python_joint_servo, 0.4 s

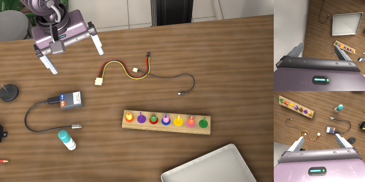R joints -17 94 6 117 -72 1 110, 374 -386 239, 7 10 -99, 13 -99 -9, 110. L joints 49 -16 5 62 -37 -115 43, 627 75 292, 0 0 -100, 0 -100 0, 110. Torso joints 787. Camera 852 -297 873, -48 4 -87, 23 97 -8
right.servo_j([-0.302, 1.640, 0.102, 2.048, -1.256, 0.017, 1.928])
right.gripper.move(0.110)
left.servo_j([0.846, -0.282, 0.095, 1.081, -0.642, -2.011, 0.745])
left.gripper.move(0.110)
torso.move(0.787)

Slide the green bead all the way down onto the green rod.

right.servo_j([0.001, 1.402, -0.201, 1.888, -1.206, -0.019, 1.428])
left.servo_j([0.849, -0.282, 0.098, 1.081, -0.641, -2.014, 0.743])
torso.move(0.785)
